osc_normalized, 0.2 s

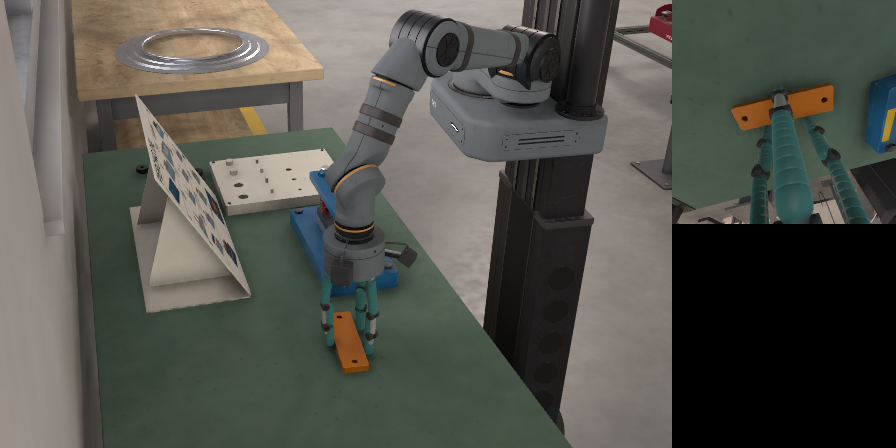R 416 383 17, 0 0 -100, 49 -87 0, 63. Base. Camera 685 1518 879, -18 -86 -48, -98 20 1

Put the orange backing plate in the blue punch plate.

[0.000, 0.001, 0.036, 0.000, 0.000, 0.000, 0.17, 0.000, 0.000, 0.000]
